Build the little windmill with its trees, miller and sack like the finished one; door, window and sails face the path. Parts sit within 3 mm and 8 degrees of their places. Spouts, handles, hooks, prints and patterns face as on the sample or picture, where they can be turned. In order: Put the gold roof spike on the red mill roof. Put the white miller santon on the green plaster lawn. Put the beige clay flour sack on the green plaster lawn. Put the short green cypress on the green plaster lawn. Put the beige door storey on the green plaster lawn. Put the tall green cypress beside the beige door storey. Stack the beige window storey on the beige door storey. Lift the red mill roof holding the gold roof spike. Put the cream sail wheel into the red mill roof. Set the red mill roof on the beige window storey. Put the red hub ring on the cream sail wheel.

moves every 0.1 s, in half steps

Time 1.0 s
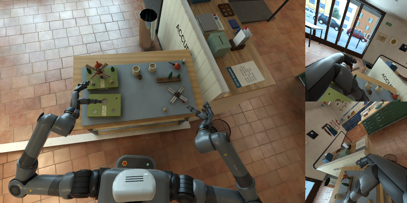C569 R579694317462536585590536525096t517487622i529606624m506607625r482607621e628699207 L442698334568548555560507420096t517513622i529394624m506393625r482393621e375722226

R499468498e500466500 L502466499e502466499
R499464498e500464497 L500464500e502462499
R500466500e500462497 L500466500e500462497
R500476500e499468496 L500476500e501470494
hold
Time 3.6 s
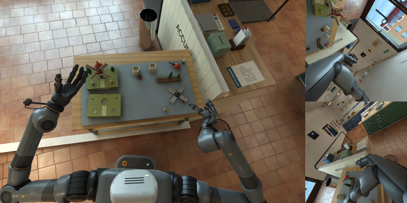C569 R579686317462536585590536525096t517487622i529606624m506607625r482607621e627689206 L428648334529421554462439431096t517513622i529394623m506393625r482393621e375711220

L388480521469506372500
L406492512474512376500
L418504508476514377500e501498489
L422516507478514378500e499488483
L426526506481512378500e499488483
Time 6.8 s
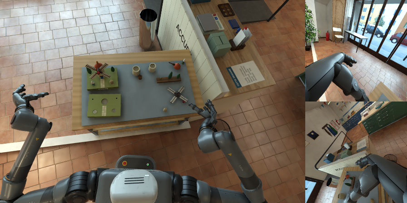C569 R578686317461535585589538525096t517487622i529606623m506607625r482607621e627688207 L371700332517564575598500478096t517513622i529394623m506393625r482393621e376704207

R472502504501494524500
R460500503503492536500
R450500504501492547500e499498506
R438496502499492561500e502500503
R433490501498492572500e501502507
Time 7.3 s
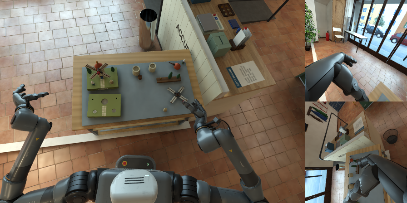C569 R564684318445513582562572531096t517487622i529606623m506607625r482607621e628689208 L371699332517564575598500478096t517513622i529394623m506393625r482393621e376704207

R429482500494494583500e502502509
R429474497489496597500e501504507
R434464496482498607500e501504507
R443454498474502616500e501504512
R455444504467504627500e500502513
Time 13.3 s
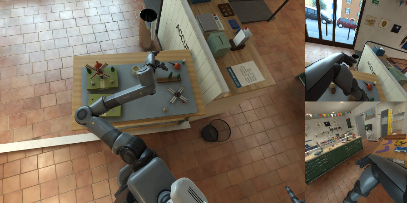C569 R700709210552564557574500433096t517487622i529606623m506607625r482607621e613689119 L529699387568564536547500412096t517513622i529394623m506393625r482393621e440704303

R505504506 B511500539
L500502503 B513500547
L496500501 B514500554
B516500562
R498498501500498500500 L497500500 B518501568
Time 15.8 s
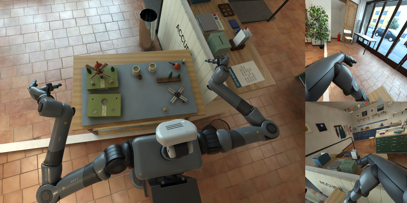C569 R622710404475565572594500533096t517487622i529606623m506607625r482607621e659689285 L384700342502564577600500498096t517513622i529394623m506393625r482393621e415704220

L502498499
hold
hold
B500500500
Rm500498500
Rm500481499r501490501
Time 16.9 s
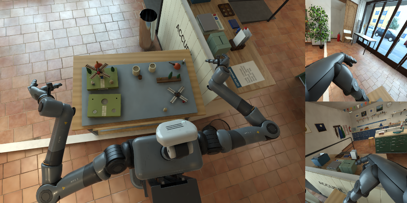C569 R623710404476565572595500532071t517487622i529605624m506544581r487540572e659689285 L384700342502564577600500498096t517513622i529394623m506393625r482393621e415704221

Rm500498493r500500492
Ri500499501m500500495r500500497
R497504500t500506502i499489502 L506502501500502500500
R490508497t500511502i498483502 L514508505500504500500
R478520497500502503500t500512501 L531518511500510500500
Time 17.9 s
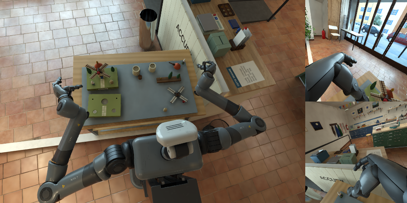C569 R606726401476563574596505527031t517512624i526576625m506544575r487540567e656704294 L409712351521564574596500472096t517513622i529394623m506393625r482393621e415706221

R430564491502506509500t500510500i500493500e449634532 L598554535500530497500
R430562491502506509500t500508500i500495500e438628521 L595552535502530499500
R431562490501504507500t500507500i500497500e437600516 L593550535502530499500
R431564490501504507500t500506499i499488498m500500499r500500499e444572513 L594550536502530499500
R433564489501506507500t500499500i500498500m500499500r500499500e435576507 L595552538502532499500
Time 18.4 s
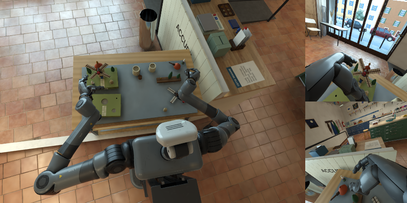C569 R586743398475561576597512522013t517524623i525564624m506544575r487540566e641734301 L437727361542563565584500446096t517513622i529394623m506393625r482393621e411703229

R434562490501506507500t500502499i500497499r500499500e418586492 L595552538499532498500
R433564491501506507500t500501501i501505501r500500501e408586480 L592552537499530498500
R431564490501506507500r500501500e409574474 L592550537502530499500e491532570
R431566490501506507500m500501500e412560472 L592550537502530499500
R431564490501506507500e424544478 L593550539502530499500
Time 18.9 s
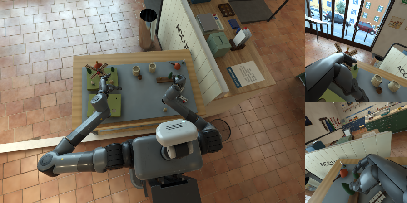C569 R567761396476559577597518517014t517525624i525568625m506544575r487540567e617755296 L464741371560562550565499424096t517513622i529394623m506393625r482393621e407708247

R434562490501506507500e427536478 L595550541502530499500
R434564490501506507500e430530478 L597552541500530500500
R440558491501504507500e437522478 L597550541500530500500
R445550492501504507500e442516477 L597550541502530499500
R459536493e458510485 L589546537502528499500
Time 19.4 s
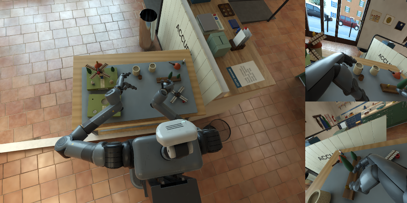C569 R550776393476557578596524512015t517525624i525568625m506544575r487540567e598762290 L492756381572562532540500408096t517513622i529394623m506393625r482393621e414725268

R476522496500502503500 L576540532500524500500
R490512497 L557530524500518500500
L533518517500510500500
L517508509500504500500
hold
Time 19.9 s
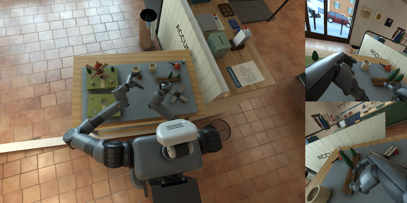C569 R548778393476557579596525511015t517525624i525568625m506544575r487540567e595763290 L504761386575562523529500404096t517513622i529394623m506393625r482393621e419730279

hold
hold
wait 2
R498504504
R496508511
R493514521
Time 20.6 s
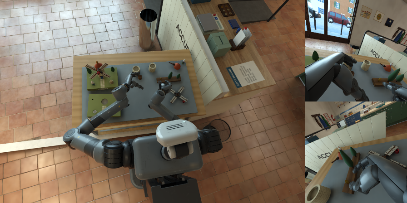C569 R548779394476557579596525512015t517525624i525568625m506544575r487540567e594763290 L503761386575562523529500404096t517513622i529394623m506393625r482393621e419730279

R490522530
R489524531499498498500
R491522527
R493516521
R495510514t500504500i500497500
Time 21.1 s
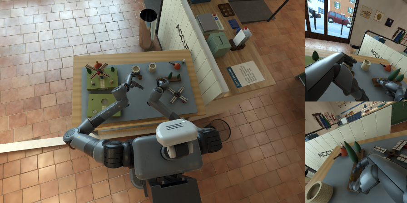C569 R545785401476558578596524512015t517525624i525568625m506544575r487540567e591762296 L503761386575562523529500404096t517513622i529394623m506393625r482393621e419730279

R497506510t500506500i500494500
R499504506t500506500
Rt500506500i500494500
R500500500t499506500i499494500
Rt499506500i499494500
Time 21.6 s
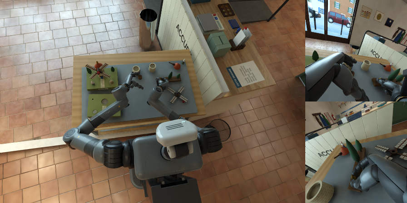C569 R545786403476558578596524512003t517533624i525560625m506544575r487540567e590761296 L503761386575562523529500404096t517513622i529394623m506393625r482393621e419730279

Rt500506500i500494500
Rt501503499i500497499
Rt501507497i499493497m500500498r500500499
Rt501510496i499490495m500500497r500500497
Rt502511496i499489496
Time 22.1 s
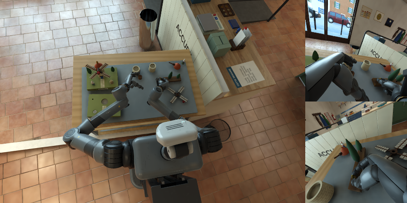C569 R545786403476558578596524512000t516535624i524558625m506544573r487541566e590761296 L503761386575562523529500404096t517513622i529394623m506393625r482393621e419730279

R500494500m500500497r500500497
R500486500t503511497m500500497r500500497
R500474500i499489496m500500497e505498506
R500466500m500500497r500500497e505496509
R500470500
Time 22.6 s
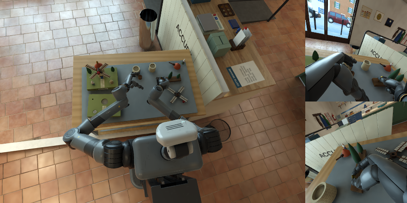C569 R545781403476558578596524512000t516536623i524558625m506544569r487541561e591761298 L503761386575562523529500404096t517513622i529394623m506393625r482393621e419730279

R502482499m500500497r500500497
hold
R500498500m500500497r500501498
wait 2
Rm500501498r500501499
hold
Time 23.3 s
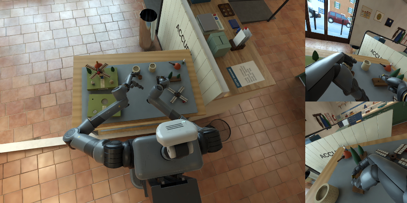C569 R545778403476558578596524512000t516536623i524558625m506545564r487542557e591761298 L503761386575562523529500404096t517513622i529394623m506393625r482393621e419730279

hold
R501490502
R504476502500498500500
R506452505500496500500
R511430507500494500500
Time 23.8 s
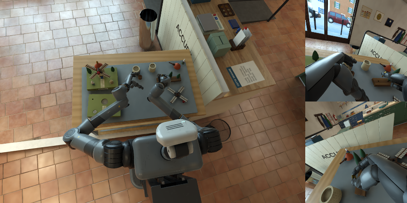C569 R546771404474558578596524514000t516536623i524558625m506545563r487542557e591760299 L503761386575562523529500404096t517513622i529394623m506393625r482393621e419730279

R513408510500492500500e508490524
R517394515500490500500e509486534
R522400521500490500500e508484537
R530416530498490501500e511482537
R548438546498490501500
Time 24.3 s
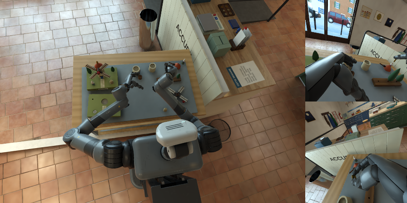C569 R552746410467558574594525523000t516536623i524558625m506545563r487542557e593757307 L503761386575562523529500404096t517513622i529394623m506393625r482393621e419730279

R564462559500490500500
R575484568501490502500
R579500573501490502500e542482518
R575520568500490500500e543484513
R567540560500490500500t504510497r500501499e536488505
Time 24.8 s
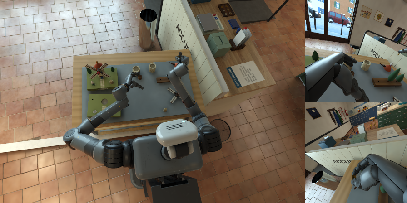C569 R572745428459558570591525532000t516536623i524558625m506545563r486542557e602752313 L503761386575562523529500404096t517513622i529394623m506393625r482393621e419730279

R552566548500490500500e528496494
R541586537500492500500e522502486
R530592525500492500500
R521590517501492502500
R513572510
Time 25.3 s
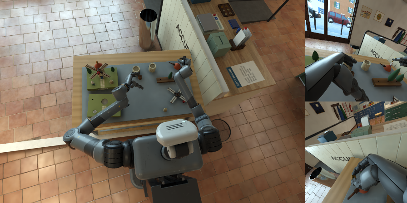C569 R581767437453558567588526539000t517536624i524558625m506545563r486543556e607752311 L503761386575562523529500404096t517513622i529394623m506393625r482393621e419730279

R505554504500498500500
R500532500
R499516498
R500506500
hold
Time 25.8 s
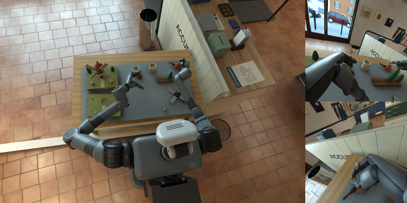C569 R581773437453558567588526540000t517536624i524558625m506545563r486543556e607753309 L503761386575562523529500404096t517513622i529394623m506393625r482393621e419730279

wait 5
R502500499
R502502499
R502504499
R500506497
R500510497
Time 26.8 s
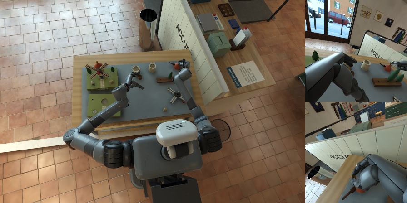C569 R582774437453558567588526540000t517536624i524558625m506545563r486543556e607753309 L503761386575562523529500404096t517513622i529394623m506393625r482393621e419730279

R502512499
R500514500500500497500
R498516501e503500500
R500516500502500499500e504500499
R500510500502500499500
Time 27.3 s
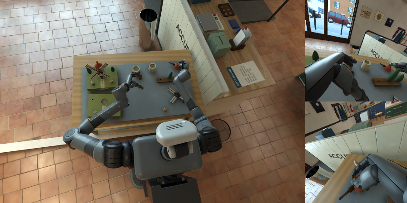C569 R582778437454558567588524540000t517536624i524558625m506545563r486543556e607753309 L503761386575562523529500404096t517513622i529394623m506393625r482393621e419730279

hold
hold
hold
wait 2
Rt501505499i499494498
R502498499t500501500i500499500
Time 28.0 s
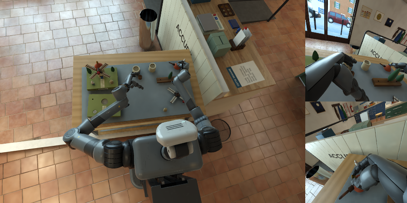C569 R581778437454558567588524540000t517536624i524558625m506545563r486543556e607753309 L503761386575562523529500404096t517513622i529394623m506393625r482393621e419730279

Rt500499500i500501500
R500500500t500499500i500502500
Rt500498500i500502500
Rt500497500i500503500
R500496497t501493500i501507500m500499504r500498504
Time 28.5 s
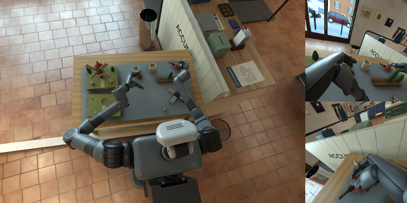C569 R582778437454558567588524540003t516533624i525561625m506545563r486543556e607753308 L503761386575562523529500404096t517513622i529394623m506393625r482393621e419730279

R504494495m500500506r500499505
R510486487i500504500m500500506r500499505
R514476479m500500506r500499506
R522468476499496498500m500499505r500499505
R531468478499492498500t500499500i500501500m500499505r500499504
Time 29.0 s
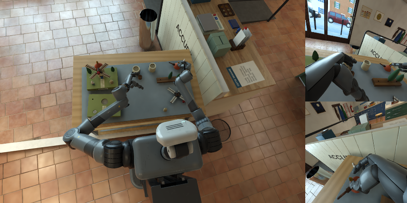C569 R585773433453559566588524541012t517527624i525566625m506544572r487541564e610754305 L503761386575562523529500404096t517513622i529394623m506393625r482393621e419730279

R537476492498486497500t499497500i500503500r500499503
R539488508498480497500
R542498525495472496500t500497500r500500501
R544508537494468495500t500499500e549454530
R545510541494466495500
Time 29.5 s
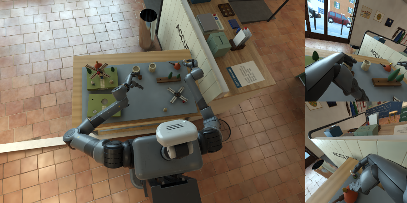C569 R595771436443562553578523558016t517524624i526569625m506544575r487540567e622747307 L503761386575562523529500404096t517513622i529394623m506393625r482393621e419730279

R542510538494466495500
R539508533496470495500
R532506528496476495500
R523504520498484497500
R513500513499492498500
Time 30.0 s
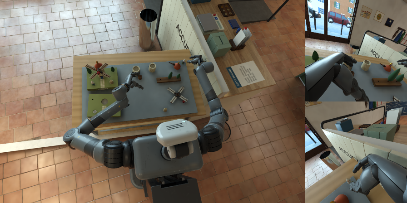C569 R604773444434566535563523575016t517524624i526569625m506544575r487540567e627735317 L503761386575562523529500404096t517513622i529394623m506393625r482393621e419730279

R505500504
hold
hold
R500500500
hold
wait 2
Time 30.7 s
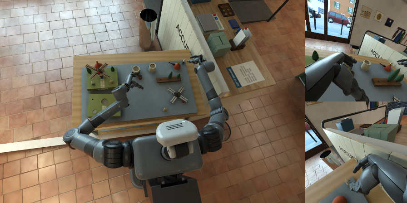C569 R605773444434567535562523575016t517524624i526569625m506544575r487540567e627735318 L503761386575562523529500404096t517513622i529394623m506393625r482393621e419730279

R494506502
R488514507
R477522513
R471530518
R471530515
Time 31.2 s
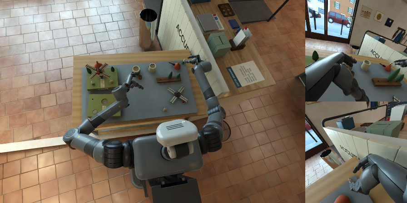C569 R601778447434567534562523575016t517524624i526569625m506544575r487540567e623736320 L503761386575562523529500404096t517513622i529394623m506393625r482393621e419730279

R479522512t500504500i499496500
R488514507t500506500i499493500
R492508503t500506500
Rt500506500i499493500
Rt500505500i499493500
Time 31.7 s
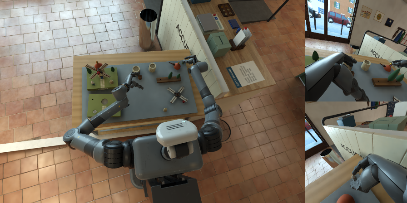C569 R597782449434567534562523575006t517530624i525562625m506544575r487540567e619737323 L503761386575562523529500404096t517513622i529394623m506393625r482393621e419730279

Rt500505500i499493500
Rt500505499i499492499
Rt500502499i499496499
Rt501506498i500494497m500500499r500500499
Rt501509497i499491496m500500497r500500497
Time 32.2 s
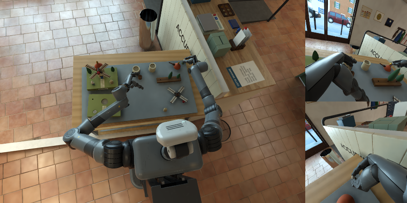C569 R597782449434567535562523575000t516533624i524556625m506544575r487540567e619737323 L503761386575562523529500404096t517513622i529394623m506393625r482393621e419730279

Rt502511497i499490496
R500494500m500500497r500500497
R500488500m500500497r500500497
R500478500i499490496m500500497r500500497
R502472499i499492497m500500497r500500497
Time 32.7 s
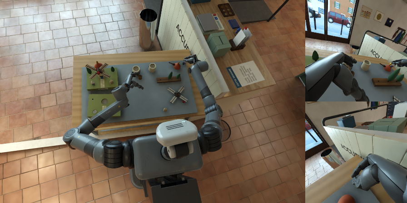C569 R597779449434567535562523575000t517540622i524550623m506544570r487540562e620736322 L503761386575562523529500404096t517513622i529394623m506393625r482393621e419730279

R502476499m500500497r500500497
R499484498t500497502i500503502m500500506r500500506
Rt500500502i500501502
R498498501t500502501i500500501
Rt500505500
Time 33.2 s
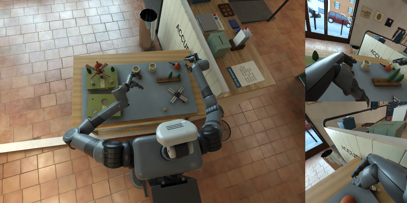C569 R597775449434567535562523575000t517538624i524552625m506544574r487540566e621736322 L503761386575562523529500404096t517513622i529394623m506393625r482393621e419730279

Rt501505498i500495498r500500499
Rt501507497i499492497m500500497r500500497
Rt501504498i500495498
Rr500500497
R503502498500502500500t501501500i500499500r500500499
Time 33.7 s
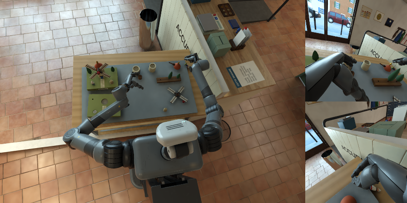C569 R597775449434567535562523575000t516540623i524550625m506544572r487540563e621736322 L503761386575562523529500404096t517513622i529394623m506393625r482393621e419730279

R507504492500504500500t501494500i501507501m500500501r500500501
R515508483499508498500t500487500i501514500m500500503r500500503
R526512475498514497500t500487500i501517500r500500503
R533518467496520498500
R539522462495524496500i500506499
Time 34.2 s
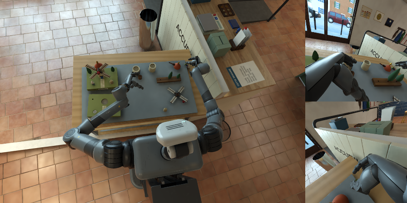C569 R604779443440569541572523566012t516527623i525568625m506544575r487540566e623739316 L503761386575562523529500404096t517513622i529394623m506393625r482393621e419730279

R537520463496524495500
R533518467498520497500
R523514477499514498500
R515508486499510498500
R507504492
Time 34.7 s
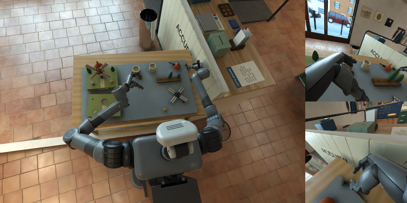C569 R611783436449571548581522554013t516526623i525567625m506544575r487540566e624744309 L503761386575562523529500404096t517513622i529394623m506393625r482393621e419730279

hold
hold
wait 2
R497504502
R492510506
R485518514497498500500
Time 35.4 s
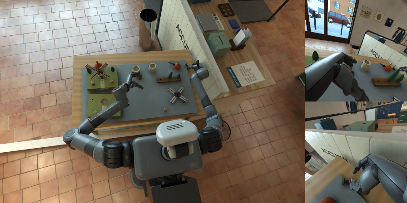C569 R610784437449571548581522554013t516526623i525567625m506544575r487540566e624744309 L503761386575562523529500404096t517513622i529394623m506393625r482393621e419730279

R479526519
R479528519
R482524516
R484520512
R489514509t501502500i500498500
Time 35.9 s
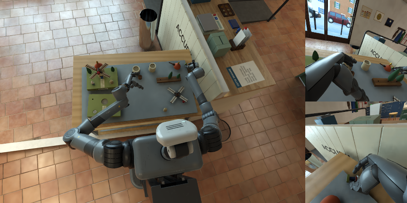C569 R605791441448572546581523554013t516526623i525567625m506544575r487540566e617745315 L503761386575562523529500404096t517513622i529394623m506393625r482393621e419730279

R494508505t501505500i500496500
R497504502
Rt500504500i500496500
Rt500503500i500496500
Rt500503500i500496500
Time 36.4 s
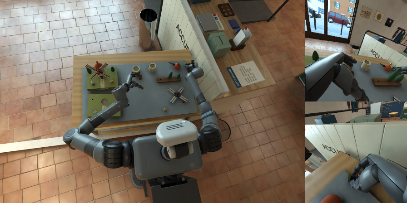C569 R604792442448572547581523554004t517531623i525561625m506544575r487540566e616745316 L503761386575562523529500404096t517513622i529394623m506393625r482393621e419730279

Rt500503500i500496500
Rt499504500i499495500
Rt499504500
Rt499505500i499495500
R501500502t499505500i499495500
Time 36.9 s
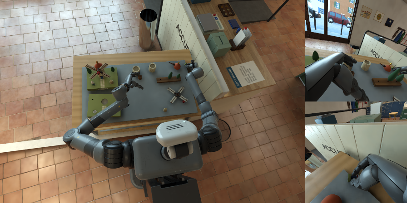C569 R604792442448572547581523554000t517534624i524555625m506544575r487540566e616745316 L503761386575562523529500404096t517513622i529394623m506393625r482393621e419730279

R501496502t499506500i499495500
R501492502t500504499i500496499
R500480500t501508497i499492496m500500498r500500498
R499470498t502508497m500500497r500500497e516492498
R499474498t502508497i499495497
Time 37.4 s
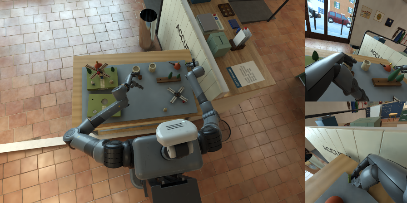C569 R604787442449572547581523554000t516536624i524553625m506544573r487540564e618744315 L503761386575562523529500404096t517513622i529394623m506393625r482393621e419730279

R500484500t502506498m500500497r500500497
Rm500500497r500500497
Rm500500497
Rt502505499m500500497r500500497
R499498498
